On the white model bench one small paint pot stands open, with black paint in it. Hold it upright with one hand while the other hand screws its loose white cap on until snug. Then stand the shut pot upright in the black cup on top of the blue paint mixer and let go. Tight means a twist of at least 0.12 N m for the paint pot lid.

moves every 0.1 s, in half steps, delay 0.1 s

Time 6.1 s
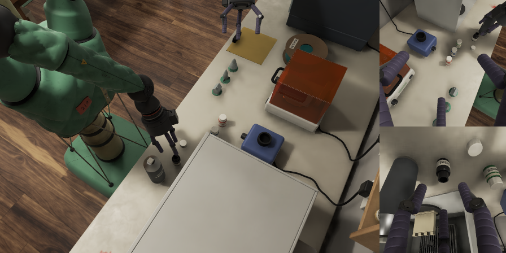C562 R475712346525591468541520589054e402591353 L533664418493556417412457479102e466579477

R500496502
hold
hold
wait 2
R501510494
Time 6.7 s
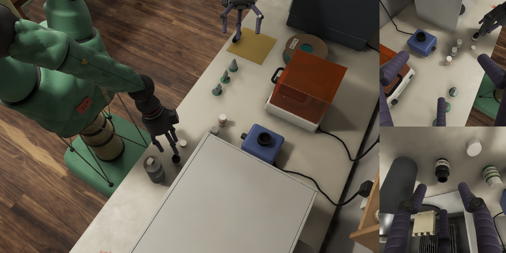C562 R475712346525591468541520589054e403591353 L533664418493556417412457479102e466579477

R504526488
R509546483
R512560478498500500500
R514564476498500500500
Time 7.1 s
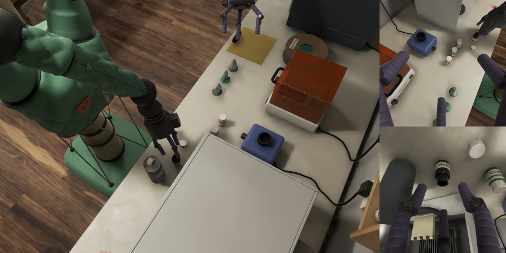C562 R476717344525591468541520589054e404594352 L533664418493556417412457479102e466579477

R512560478
R509546481
R506532487
R503518492
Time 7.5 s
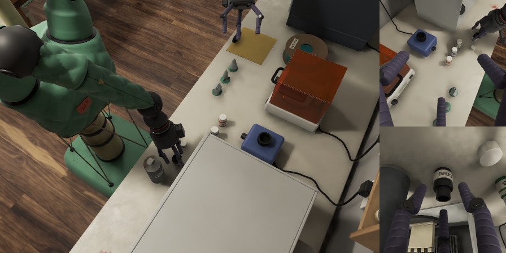C562 R478727341524591467541521589054e409602351 L533664418493556417412457479102e466579477

R501508496500500500477
R500502498
R500500498
hold
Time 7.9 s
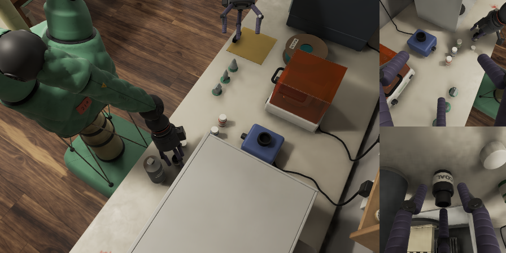C562 R479729340524591467541521589045e410605350 L533664418493556417412457479102e466579477

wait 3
R498498500500500500496
hold
hold
R498484500 L493504493496500499460
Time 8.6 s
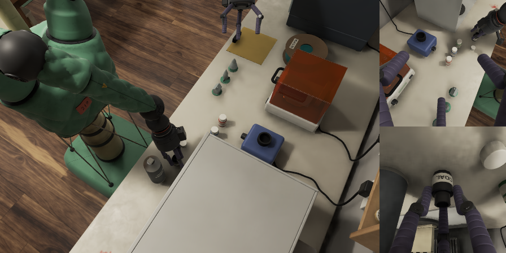C562 R479729340524591467541521589035e410605350 L533664418493556417412457479102e466579477

R500470502500498498500 L488512488494500499460
R509446509500490498500 L483522479490498500460
R521432522500480500500 L478528474486498500500
R535422534500470500500 L471540465480498501460
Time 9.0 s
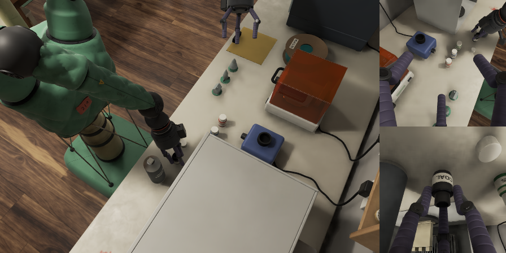C562 R480724341526591468539521590035e409602350 L532666415493552415412457480085e467580477

R547422546500462500500 L466550456476498500467
R553426551500456500500 L463560450471498502500
R556432555500454500500 L458566445469496501500
R558440556502452500500 L456568442469496501500
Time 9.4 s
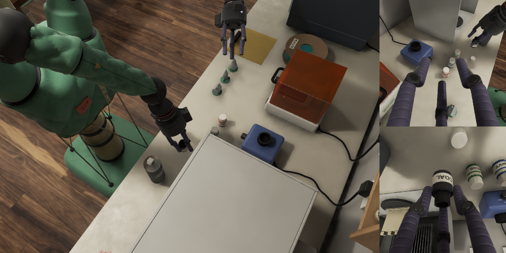C562 R488712348532591474519521596035e409594353 L527675408493540409412454486043e470586476

R560446558502452500500 L456568442467496501500
R562452558502452498500 L456568444467496501500
R561456560500454498500 L456570444467496501500
R563460563500454498500 L458566447469496501500
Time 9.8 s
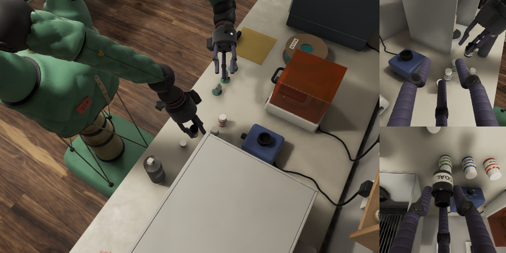C562 R498704358537591484492520598035e412588355 L520687399495523403413451493043e476598474

R563464563500454498500 L461562449472496500500
R558470558500456498500 L464552456476496500500
R550476553500462500500 L471544463480496501500
R542480543500470500500 L476532472484498499500
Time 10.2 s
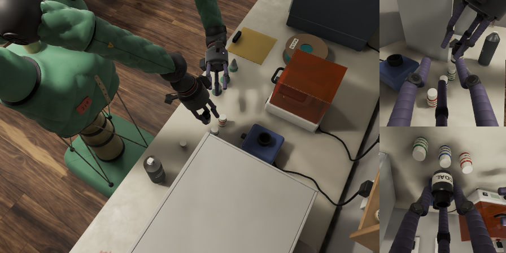C562 R509699368540591493468521592035e417587358 L515698391497507400413450499043e481613470

R531484533500476498500 L481524479488498500500
R517490519
R507492509502492498500 L491504493
L494498497498500500500
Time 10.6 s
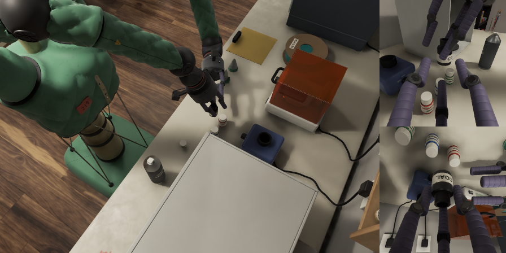C562 R514697373541591499457521588035e420587360 L512702388498500400413450502043e482621468

hold
hold
hold
hold
L498496500
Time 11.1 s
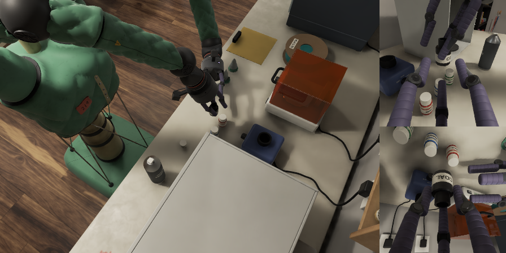C562 R514697373541591500456520588035e421587360 L512702387498500400413450502043e482622468

L496494499
L496492499
hold
hold
hold
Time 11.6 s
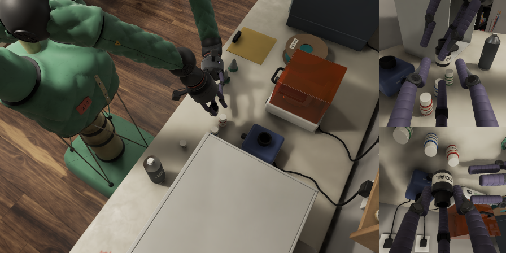C562 R514697373541591500456520588035e420587360 L512702387498500400413450502043e482622468

L496498485
L495500469
L496502451
L495500442
L496496439
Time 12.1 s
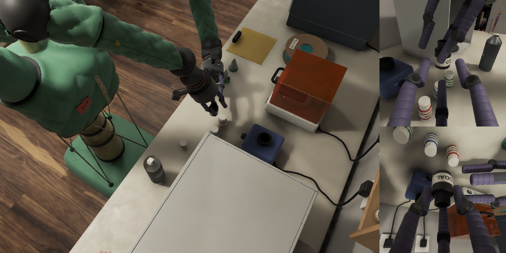C562 R514697373541591500456520588035e420587360 L511702384498500400414450502043e483622465

L495494442
L495492453
L495492467
L497492479
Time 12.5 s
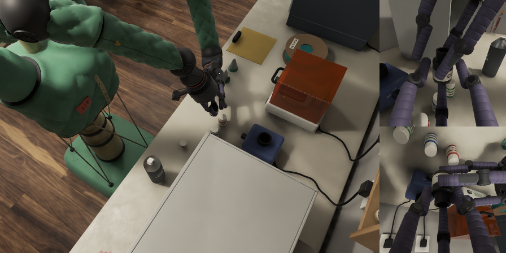C562 R514697373541591500456520588035e421587360 L511702374498500400414450502043e483623459

L498494489500500500487
L497494493
hold
hold
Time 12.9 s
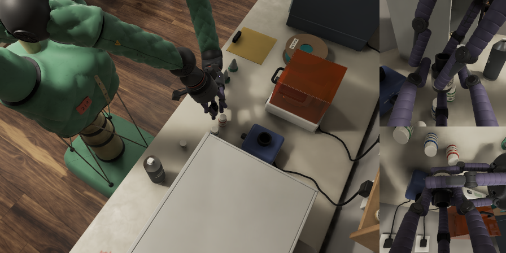C562 R514697373541591500456520588035e421587360 L511702371498500400414450502043e483622457

L496496497
hold
hold
L498496500
hold
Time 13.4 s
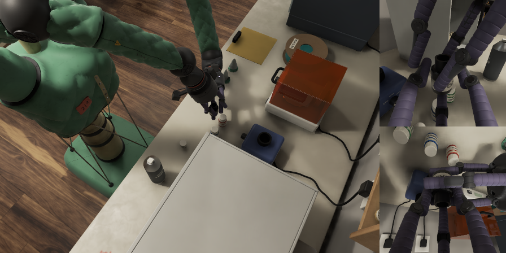C562 R514697373541591500456520588035e420587360 L511701371498500400414450502037e483622457

hold
hold
R496498499500500500510 L498496500500500498494
R496498499500500500509
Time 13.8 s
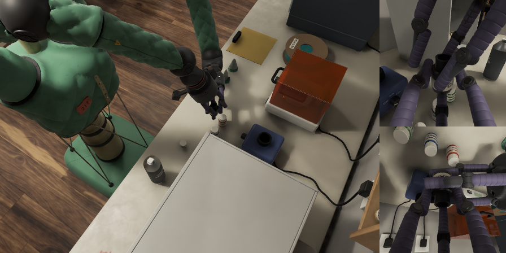C562 R514696373541591499456520588035e420587360 L511701371498500400414450502035e483622457

hold
hold
L496496499500500500500
L496496499
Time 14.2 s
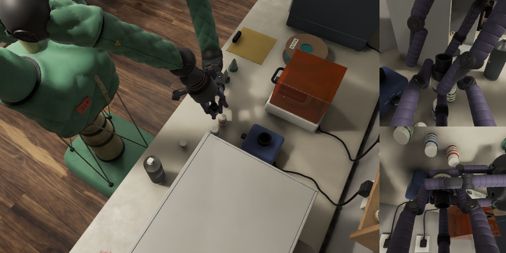C562 R514697373541591499456520588044e420587360 L511701371498500400413450502035e483622457

R494488499
R488474500
R474452498498496502500
R456432495495488503500
R441430487489474506500
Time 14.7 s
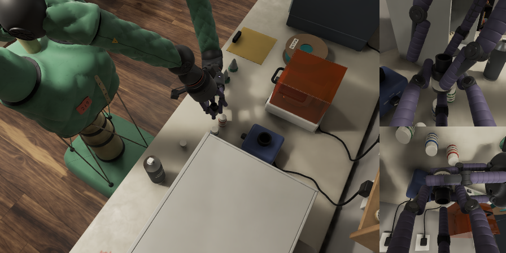C562 R513694373541591499456520587044e419585360 L511701371498500400413450502035e483622457

R433446475484456512500
R430478469479440519500
R433508465478432523500
R433538465479428527500
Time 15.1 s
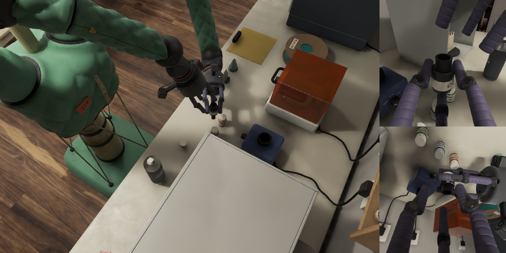C562 R503685370536593500438524575044e411575357 L511701371498500400413450502035e483622457

R435564465483430530500
R437590466487430532500
R439612466488432535500
R442622469491438533500
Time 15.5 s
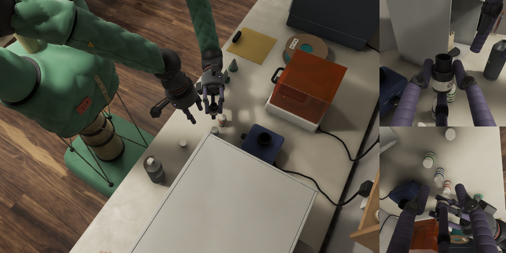C562 R493694364521598501411518541044e413578352 L511701371498500400413450502035e483622457

R449622474491448529500
R462606482495460521500
R476584488496476514500
R487554494
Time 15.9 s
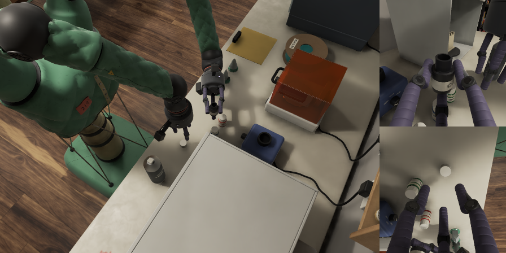C562 R485714360503600501401503510044e421591349 L511701371498500400413450502035e483622457

R492528497498496502500
hold
hold
hold
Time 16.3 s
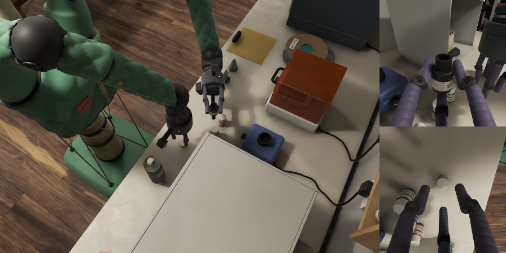C562 R483721359500600500400500505044e424596349 L511701371498500400413450502035e483622457

R498512500
R498528500502500500500
R498546500
R498554498
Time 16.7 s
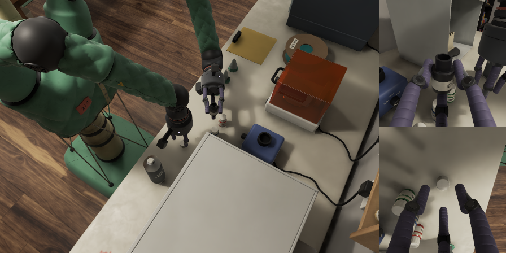C562 R483723359500600500400500505044e425597349 L511701371498500400413450502035e483622457

R498548500
R498538500
R498520500
R498510500500500498473
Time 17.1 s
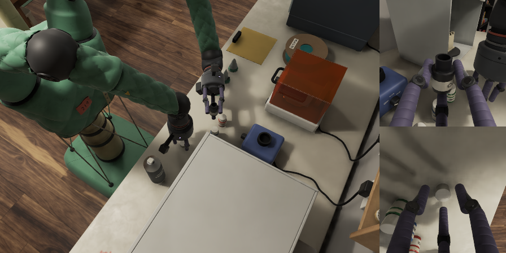C562 R484732359499600500400499505044e427604349 L511701371498500400413450502035e483622457

R498504500
hold
hold
hold
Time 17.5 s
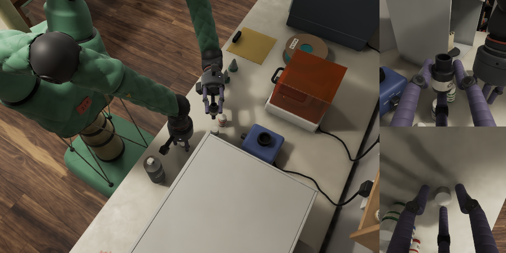C562 R484734359500600500400500505043e428605348 L511701371498500400413450502035e483622457

hold
hold
hold
hold
R498480500
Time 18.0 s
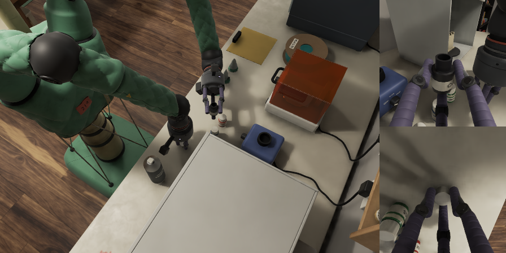C562 R484734359500600500400500505025e428605348 L511701371498500400413450502035e483622457

R498460500500498500500
R500428500498494500500
R504402501500488502500
R511378506500474502500
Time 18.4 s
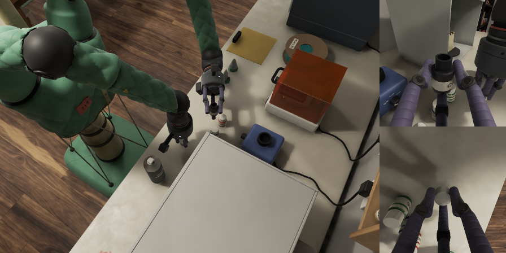C562 R484727359500600500400500503025e426602349 L511701371498500400413450502035e483622457

R519362509500458502500
R524356514500444502500
R530356517500436500500
R535364520500430500500
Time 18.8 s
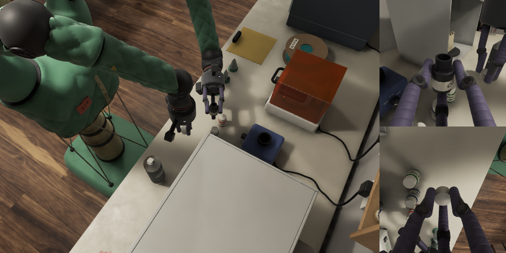C562 R487705360500600499402500480025e421589351 L511701371498500400413450502035e483622457

R541376523502428500500
R547394526502426502500
R554416529500426502500
R561442534500426500500
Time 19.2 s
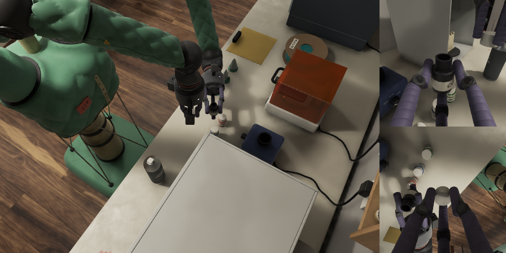C562 R494686364500600500418500442025e419581355 L511701371498500400413450502035e483622457

R567466537500426500500
R567488537500430500500
R563504534500438500500
R547520526500454498500
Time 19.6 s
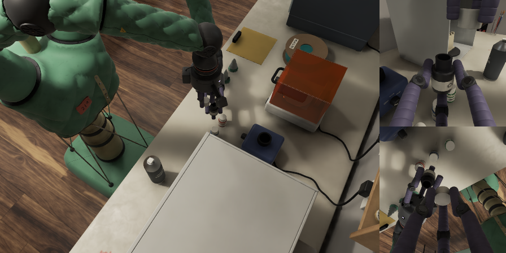C562 R506681370499600499449499414025e424585361 L511701371498500400413450502035e483622457

R530528517500470498500
R513522508
R504510503500494498500
hold
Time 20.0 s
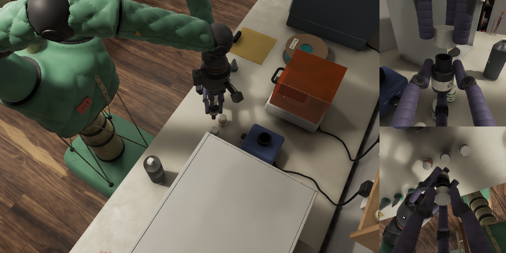C562 R511685373499600499464499407025e429592365 L511701371498500400413450502035e483622457

hold
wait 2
R496500497
R494504497502500498500
R494510497
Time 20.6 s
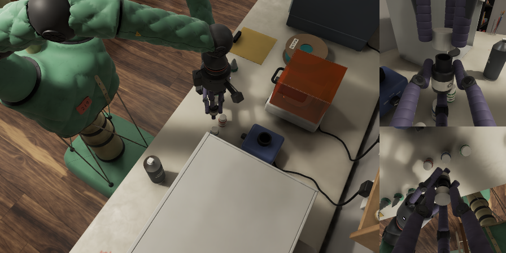C562 R511685373500600499464499407025e430592365 L511701371498500400413450502035e483622457

R494512499
R496512499
R496512501
R498512500
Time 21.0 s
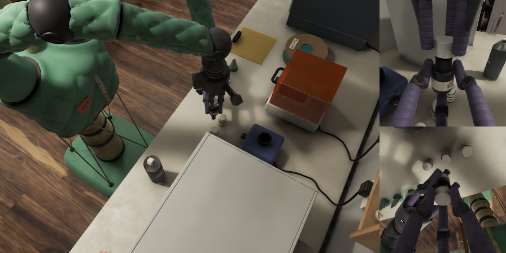C562 R511688373500600500464500407025e430593364 L511701371498500400413450502035e483622457

R496512499
R496512499
R496512499
R496510499
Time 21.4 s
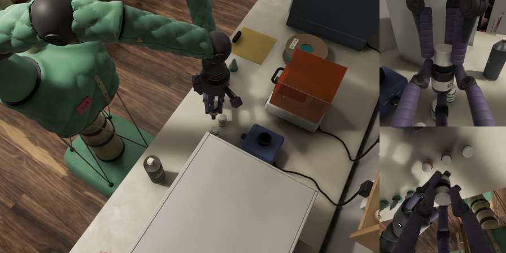C562 R511690373500600500464501407025e430594364 L511701371498500400413450502035e483622457

R496510499
hold
R496504499
R496496499 L498496500
hold
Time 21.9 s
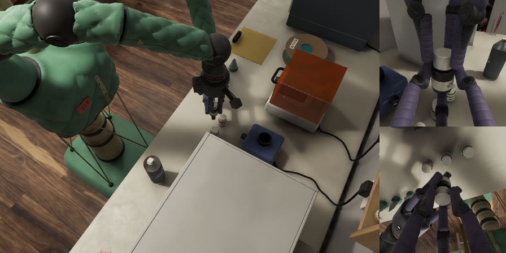C562 R511691373500600501464501407025e430595364 L511702371497500400414450502035e483622457

hold
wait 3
R496496499500528502500
R496496499500558502500
R496496499500596502500
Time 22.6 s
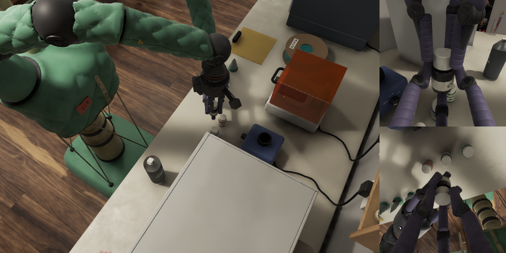C562 R511691373500600500458501409025e430595364 L511702371497500400413450502035e483622457

R496496499500620500500
R496496499500636500500
R496496499500644500500
R496498499500646502500
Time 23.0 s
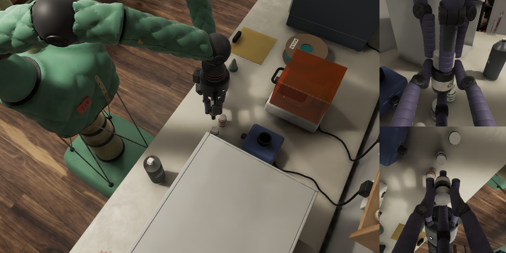C562 R511691373501600500411501455025e430595364 L511701371497500400413450502035e483622457

R496498499500648502500
R496498499500648502500
R496498499500648502500
R496496499500646502500
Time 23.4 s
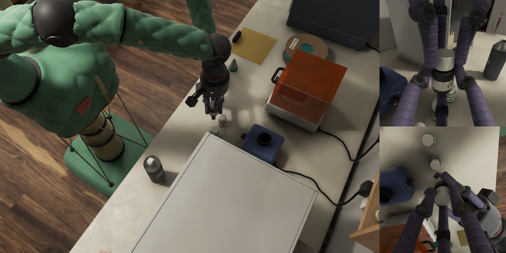C562 R511692373501600500407500536025e430595364 L511702371497500400414450502035e483622457

R496496499502646500500
R496496499502646500500
R496496499502648500500
R496498499500648502500
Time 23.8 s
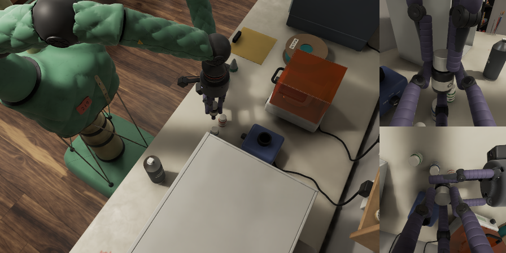C562 R511692373501600500463500593025e430596364 L511702371497500400414450502035e483622457

R496498499500648502500 L496496499
R496498499502646502500
R494498499502646502500
R496498499502646502500
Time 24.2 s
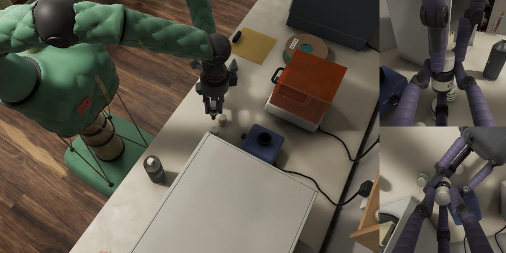C562 R511692373501600500545500590025e430596364 L511702371498500400414449502035e483622457

R496498499500646502500
R496498499500638502500
R496498499500630500500
R496498499500614500500
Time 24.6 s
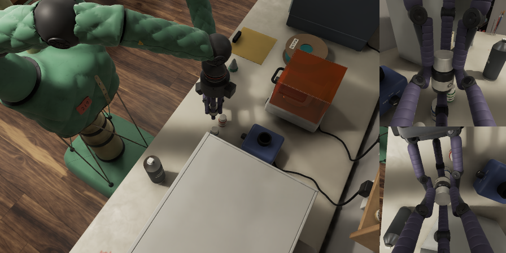C562 R511692373500600500596500529025e430597365 L511702371498500400414449502035e483622457

R496498499502600500500
R496498499502578500500
R496498499502560500500
R496496499500544502500
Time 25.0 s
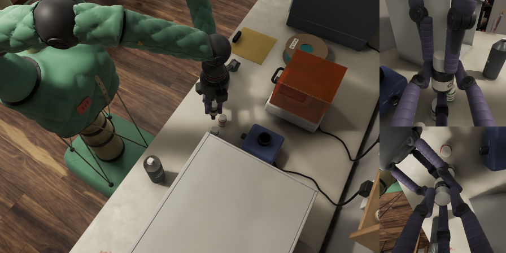C562 R511692373500600500597500476025e430597365 L511702371497501400414450502035e483622457

R498496500500532502500
R498498500500520500500
hold
hold
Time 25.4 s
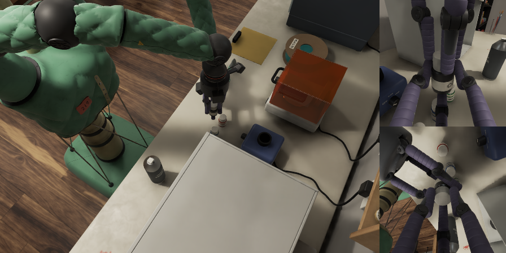C562 R511692373500600500592500460025e430598365 L511702371496500400414450503035e483622457

R496496499
hold
hold
R498498500500504500520
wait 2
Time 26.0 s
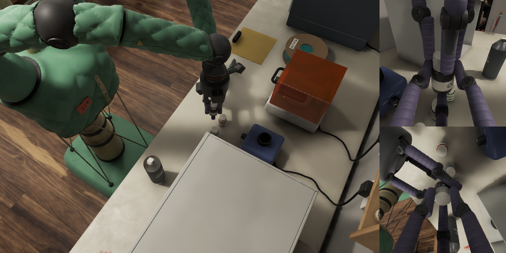C562 R511692373500600500591500459025e430597365 L511702371496500400413450503034e483622457

hold
R496496499
hold
R496494499501498496500
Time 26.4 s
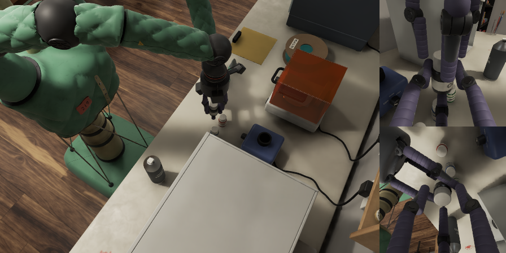C562 R511692373500600500591500458045e430598365 L511701371498500400413450502034e483622457

R498494500498494489500
R498492498496486477500
R500492498491476464500
R502490498489468454500
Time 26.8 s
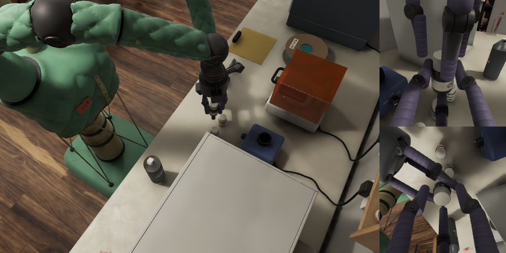C562 R511692373505600499592495461045e428595364 L511702371498500400413450502034e483622457

R502492498486464447500
R502494500486464445500
R502496500486464445500e456470481
R500496502489466452500
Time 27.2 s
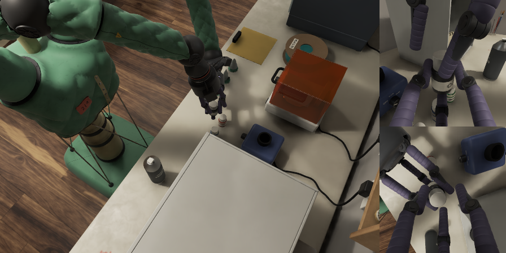C562 R512691372532594495592467479045e420586362 L511701371497500400413450502034e483622457

R499496504492472462500
R497496506496482475500
hold
R496498501499496494480
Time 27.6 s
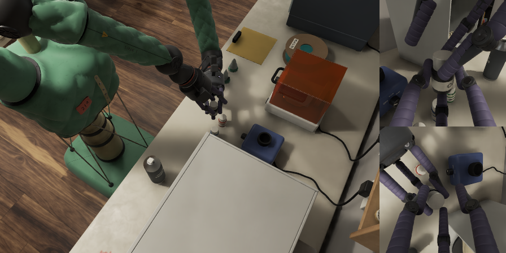C562 R513691373554584498584446496045e413584360 L511701371497500400413450502034e483622457

R498500500
hold
R496500499
hold
